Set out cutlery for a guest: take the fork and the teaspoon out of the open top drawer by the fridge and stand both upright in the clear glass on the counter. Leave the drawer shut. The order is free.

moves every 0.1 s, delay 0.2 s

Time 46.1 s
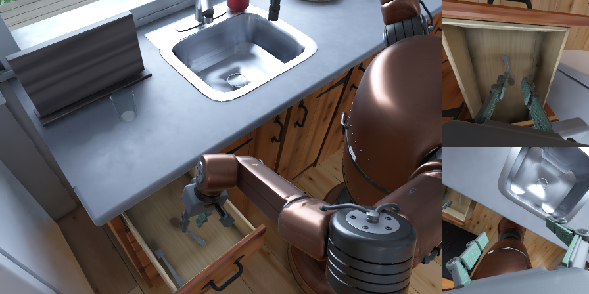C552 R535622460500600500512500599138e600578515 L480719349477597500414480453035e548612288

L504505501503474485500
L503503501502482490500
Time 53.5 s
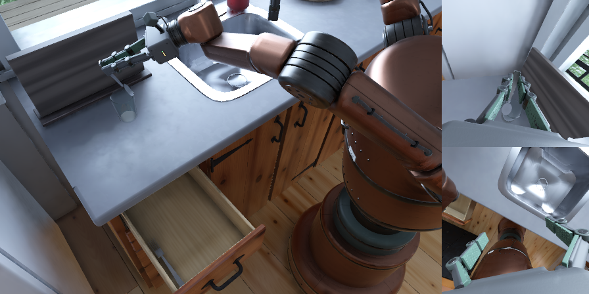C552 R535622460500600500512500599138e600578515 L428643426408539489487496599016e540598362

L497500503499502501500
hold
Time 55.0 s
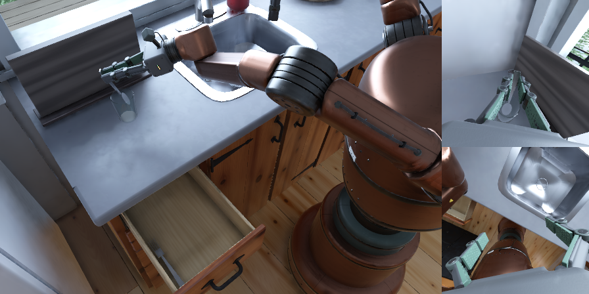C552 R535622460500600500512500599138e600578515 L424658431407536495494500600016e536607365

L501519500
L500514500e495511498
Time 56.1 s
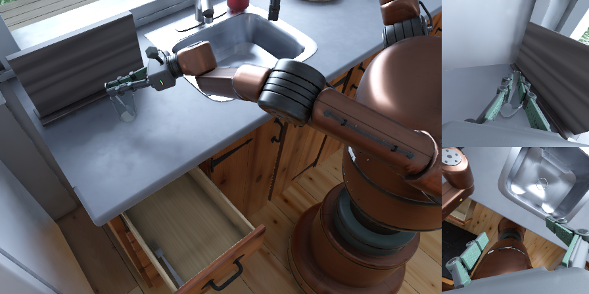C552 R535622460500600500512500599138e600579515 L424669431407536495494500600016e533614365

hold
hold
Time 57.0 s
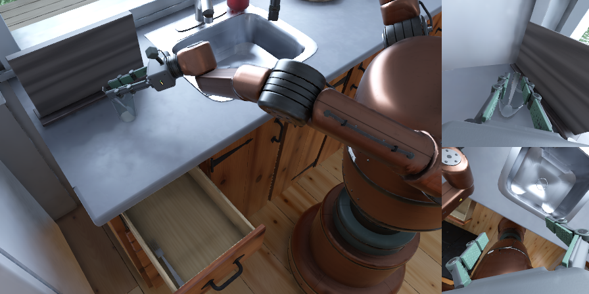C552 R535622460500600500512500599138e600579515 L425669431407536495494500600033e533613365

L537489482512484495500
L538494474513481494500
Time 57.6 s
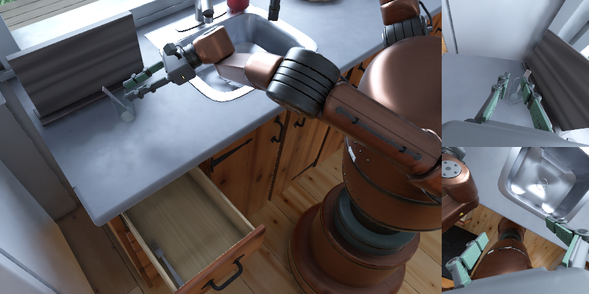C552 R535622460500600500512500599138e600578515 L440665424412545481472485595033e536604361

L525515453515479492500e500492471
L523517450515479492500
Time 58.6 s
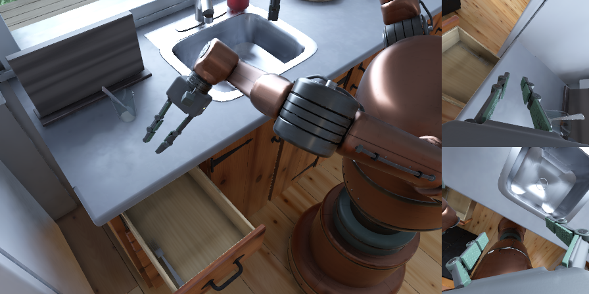C552 R535622460500600500512500599138e600578515 L458677386441572463423464553033e536600335

L512527451514479493500e503510460
L512527452514479493500e504511460
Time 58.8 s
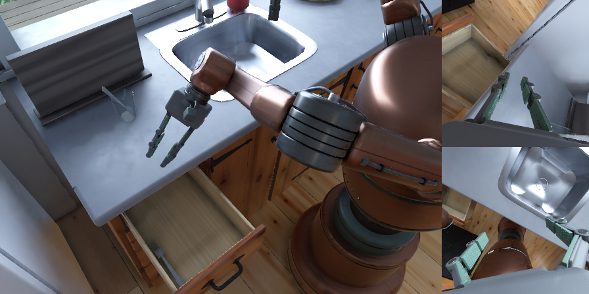C552 R535622460500600500512500599138e600578515 L460682378448577462417463541033e536601329

L511527453514479493500e506510461
L510527454514479493500
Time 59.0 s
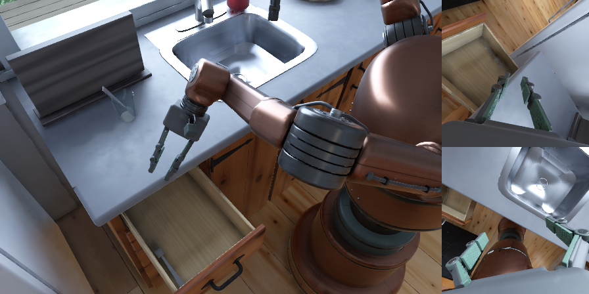C552 R535623460500600500512500599138e600578515 L462686370455581463411464528033e537603322

L509528456514479493500
L508528458514479493500
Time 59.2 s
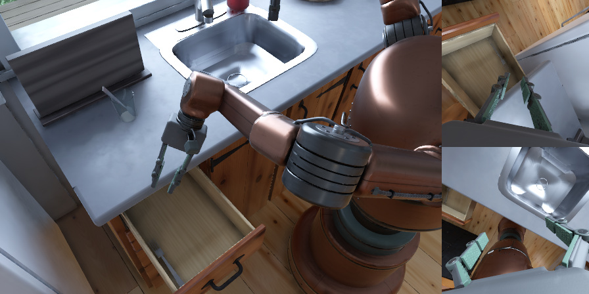C552 R535622460500600500512500599138e600578515 L464690362463586465407466515033e537604316

L508528459514479493500
L507528461514479494500
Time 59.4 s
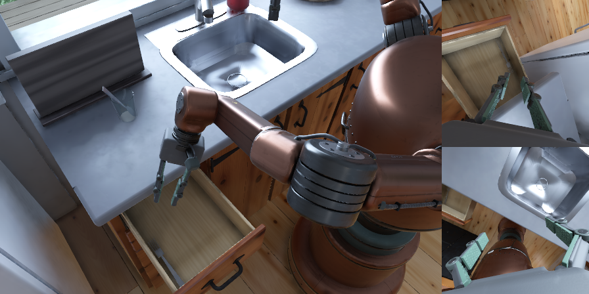C552 R535622460500600500512500599138e600578515 L465695355470590468405469501033e538606310

L507528463514479494500
L506528466514479494500
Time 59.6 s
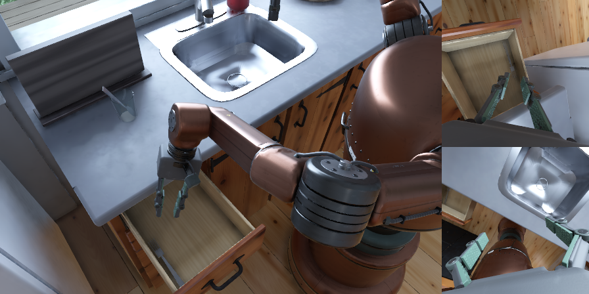C552 R535622460500600500512500599138e600578515 L467700348477593472404473488033e539609304

L505527470514479493500e507515477
L505526474514480494500e506514480
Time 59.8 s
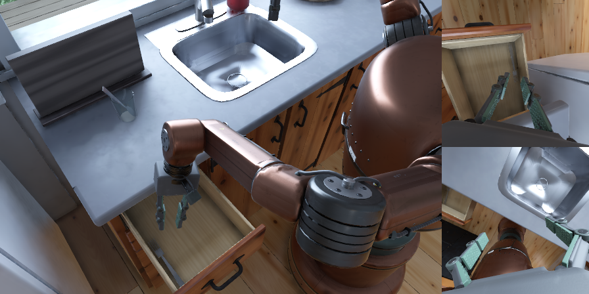C552 R535622460500600500512500599138e600578515 L468704342483596477406478475033e541612299

L504523479513481494500
L504521483512482495500
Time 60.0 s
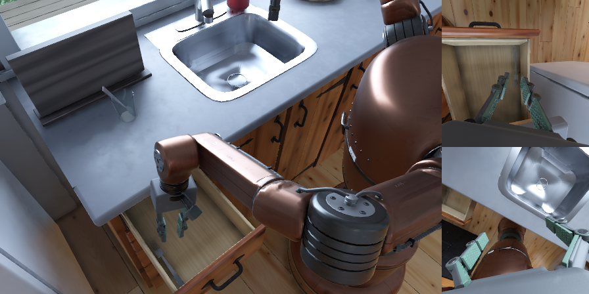C552 R535622460500600500512500599138e600578515 L469709337489598483409484462033e542615294

L502517490510485495500
L501513494508488496500
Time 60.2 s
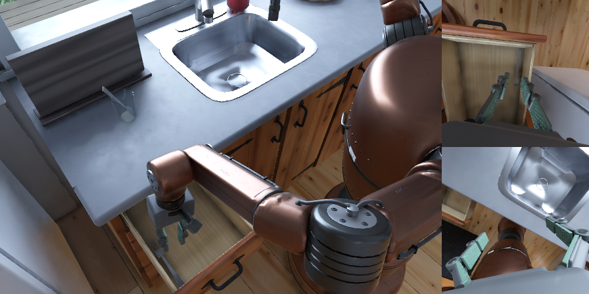C552 R535622460500600500512500599138e600578515 L469713333494599490413490451033e543617292

L501508498505492498500
L501504499503496499500
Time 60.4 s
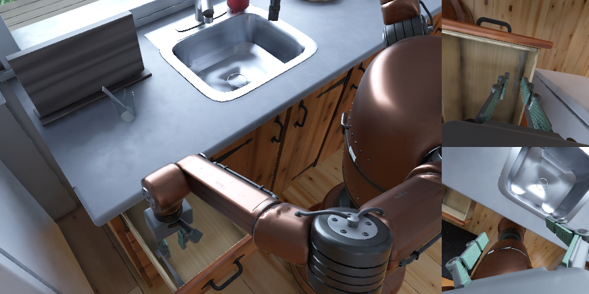C552 R535622460500600500512500599138e600578515 L470716331498600496418496443033e543619290

hold
hold
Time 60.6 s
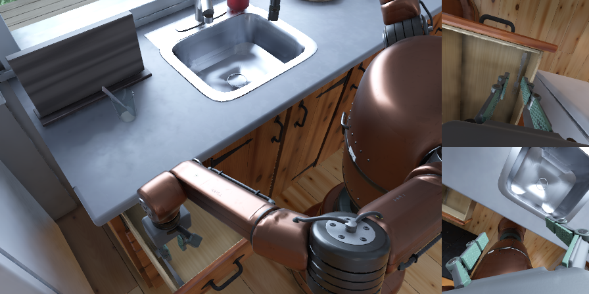C552 R535622460500600500512500599138e600578515 L470718330500600499421500438033e543621289

hold
L504507496
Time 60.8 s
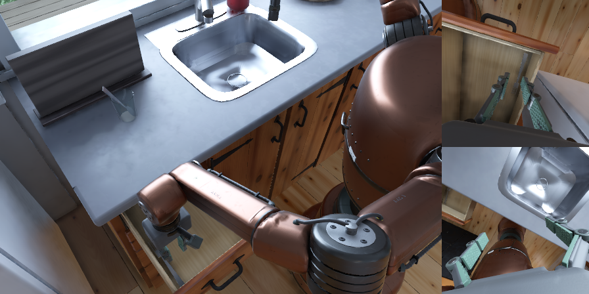C552 R535622460500600500512500599138e600578515 L470718330500600500422500437033e543621288

L507515493499501500500
L508529492
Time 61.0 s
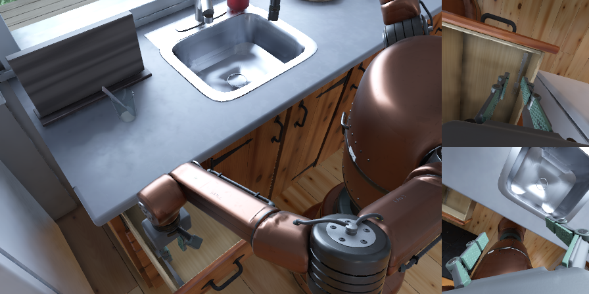C552 R535622460500600500512500599138e600578515 L470718330500600501422500438033e543621288

L505540495e496515499
L503549497500501500500e491518504
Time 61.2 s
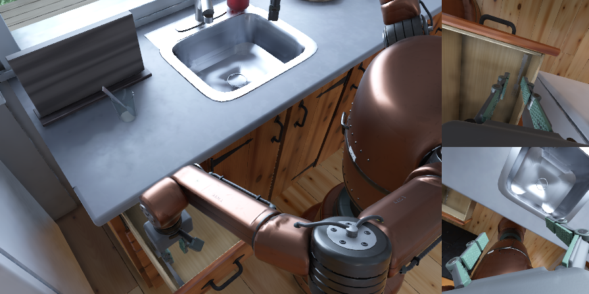C552 R535622460500600500512500599138e600578515 L471721329500600500422500438033e543622288

L501551499
L501546500
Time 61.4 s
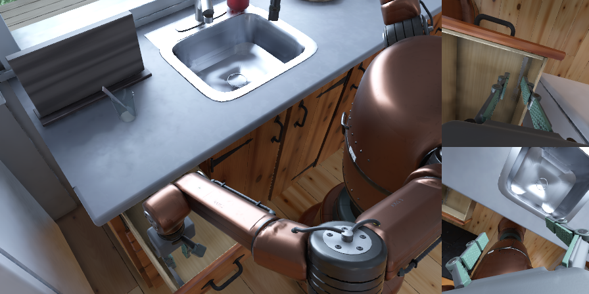C552 R535622460500600500512500599138e600578515 L472727328500600500421500438033e543624287

L501539500
L500530500
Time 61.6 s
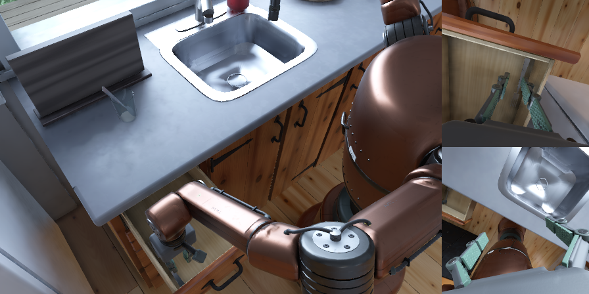C552 R535622460500600500512500599138e600578515 L472736328500600500421500439033e541627288

L500521500
L500512500
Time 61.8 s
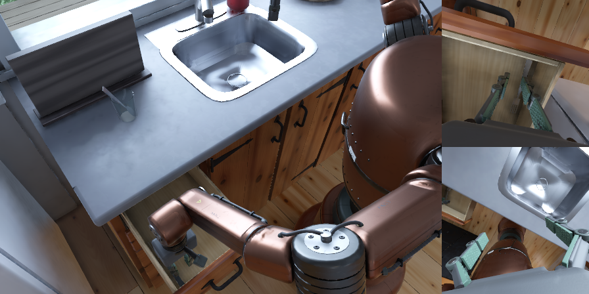C552 R535622460500600500512500599138e600578515 L472742328500600500421500439033e540631289

hold
hold
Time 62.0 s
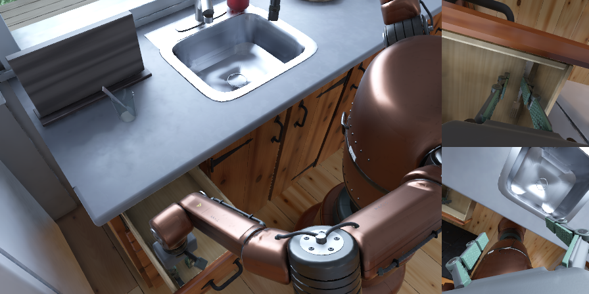C552 R535622460500600500512500599138e600578515 L472746328500600500421500439033e539633290

hold
hold
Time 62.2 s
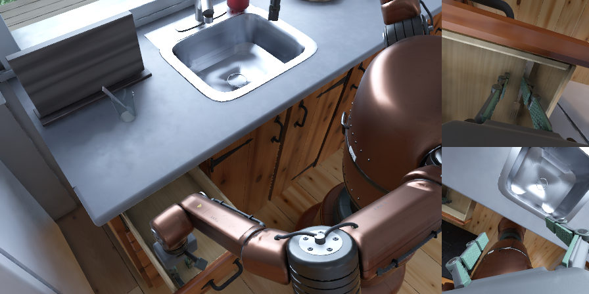C552 R535622460500600500512500599138e600578515 L472746328500600500421500439033e538634290

L503501501
L505501503
L509501506
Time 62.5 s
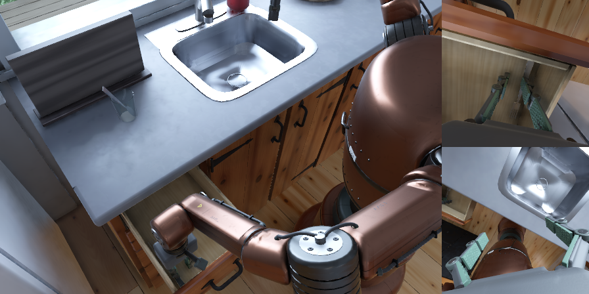C552 R535622460500600500512500599138e600578515 L472746328500600500421500439033e539633290

L512501509
L513501510
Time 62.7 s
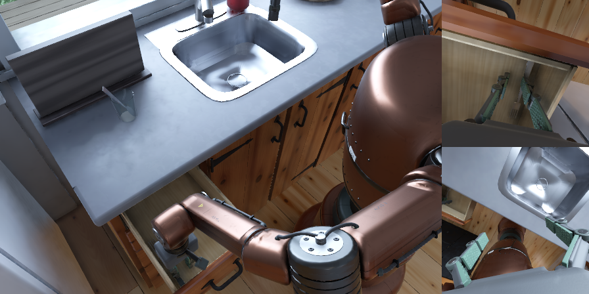C552 R535622460500600500512500599138e600578515 L472746329500600500421500439033e539633290

L512500509
L508497506
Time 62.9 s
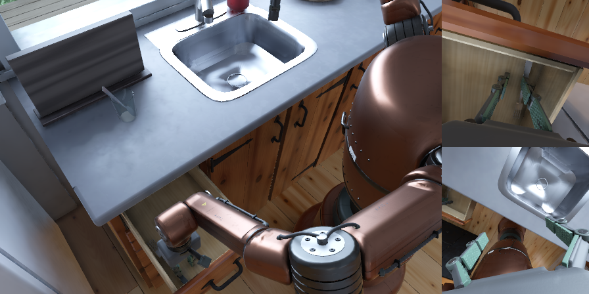C552 R535622460500600500512500599138e600578515 L474746330500600500421500439033e539633289

L504494503
L496493497e499495503
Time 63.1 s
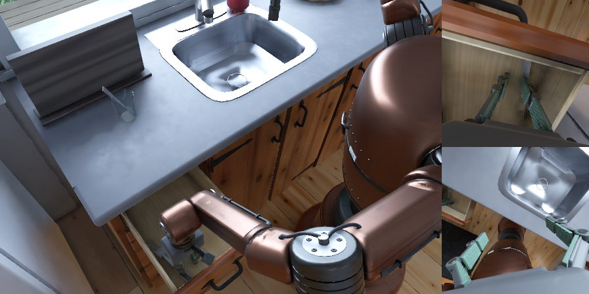C552 R535622460500600500512500599138e600578515 L476746332500600500421499439033e539632289

L490494493e498497504
L486498489e498501503
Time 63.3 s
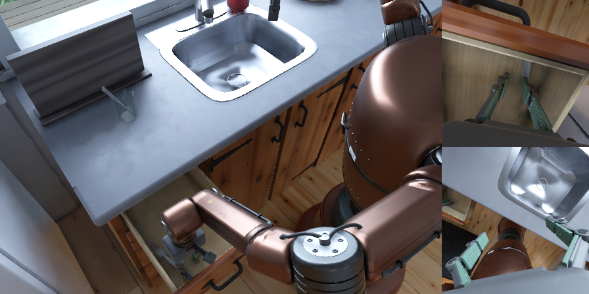C552 R535622460500600500512500599138e600578515 L477745332500600500421500439033e540632289

L486502488
L490505491
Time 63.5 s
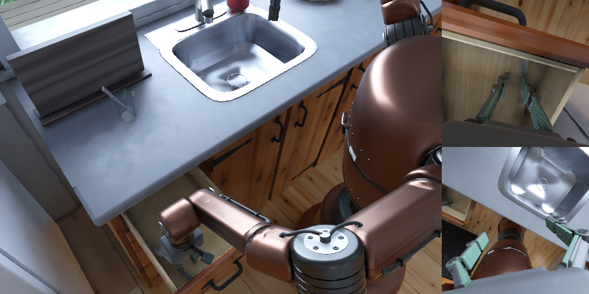C552 R535622460500600500512500599138e600578515 L475744331500600500421500439033e539631289

L494507495
L498507499
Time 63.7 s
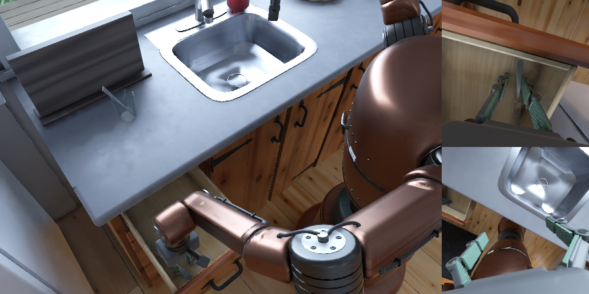C552 R535622460500600500512500599138e600578515 L473745329500600500421500439033e539632290

L499506500
L500504500
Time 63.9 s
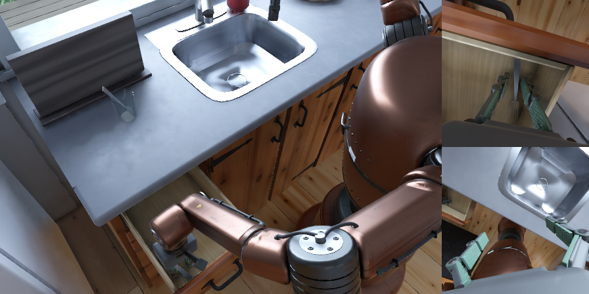C552 R535622460500600500512500599138e600578515 L472746328500600500421500439033e539633290

hold
hold
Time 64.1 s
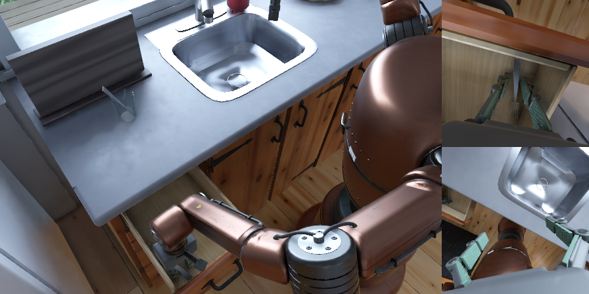C552 R535622460500600500512500599138e600578515 L472747328500600500421500439033e538634290

L500501500500500500468
hold
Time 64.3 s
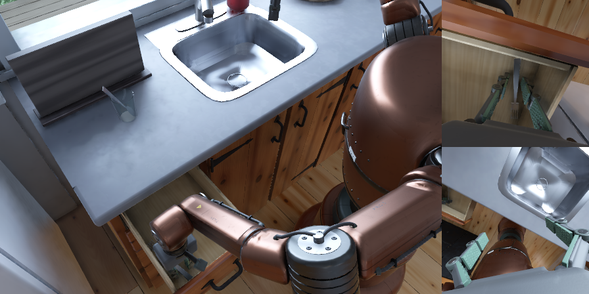C552 R535622460500600500512500599138e600578515 L472747328500600500421500439033e538634290

hold
L501501500
